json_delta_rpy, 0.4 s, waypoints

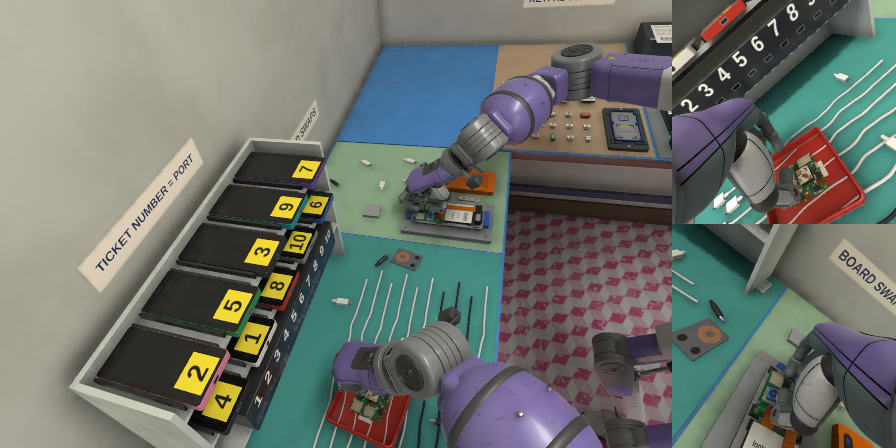R 581 -174 29, 0 0 -100, 100 -6 0, 7, tips 17 31 106, 18 64 108, 6 43 74, -10 40 65. L 619 243 63, 0 0 -100, -98 22 0, 12, tips 18 -28 107, 18 -66 108, 6 -44 74, -10 -40 66. Base. Camera 500 505 719, 28 -64 -71, -96 -25 -15

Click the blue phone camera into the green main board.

{"right": {"position": {"x": 0.0, "y": 2.4, "z": -5.3}, "grip": 0.09, "thumb": {"thumb_x": 0.7, "thumb_y": -1.6, "thumb_z": 0.9}, "index": {"index_x": -0.2, "index_y": 0.1, "index_z": 0.5}, "middle": {"middle_x": -0.2, "middle_y": 0.4, "middle_z": -0.3}, "ring": {"ring_x": 0.0, "ring_y": 0.2, "ring_z": -0.4}}, "left": {"position": {"x": 0.2, "y": 0.0, "z": -0.2}, "thumb": {"thumb_x": 0.0, "thumb_y": 0.5, "thumb_z": -0.1}, "middle": {"middle_x": 0.0, "middle_y": 0.0, "middle_z": 0.1}, "ring": {"ring_x": 0.0, "ring_y": 0.0, "ring_z": 0.1}}, "base": {"forward": 0.0, "left": 0.1, "turn_left": 0.0}}
